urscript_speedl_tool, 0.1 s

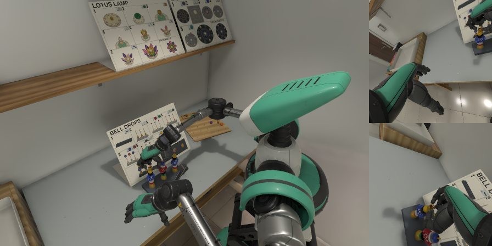R -159 749 718, -1 100 0, -100 -1 1, 13, tips 18 27 106, 17 67 107, 6 44 74, -10 40 66, -22 39 59. L -112 652 411, 1 100 -1, 95 -1 -31, 96, tips 15 12 123, 21 -106 124, 4 -106 125, -13 -107 122, -28 -104 102. Base. Camera 883, 0 56 83, 100 0 0

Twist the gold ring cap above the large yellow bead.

speedl(in_tool([0.000, 0.000, 0.000, 0.00, 0.00, 0.00]), a=5) # right
rq_move(226) # right
set_thumb([0.000, 0.029, 0.000]) # right
set_index([0.002, -0.031, 0.003]) # right
set_middle([0.000, 0.000, 0.000]) # right
set_ring([0.000, 0.000, 0.000]) # right
set_little([0.000, 0.000, 0.000]) # right
speedl(in_tool([0.000, 0.000, 0.000, 0.00, 0.00, 0.00]), a=5) # left
rq_move(0) # left
set_thumb([0.000, 0.000, 0.000]) # left
set_index([0.000, 0.000, 0.000]) # left
set_middle([0.000, 0.000, 0.000]) # left
set_ring([0.000, 0.000, 0.000]) # left
set_little([0.000, 0.000, 0.000]) # left
set_base([0.000, 0.000, 0.00])
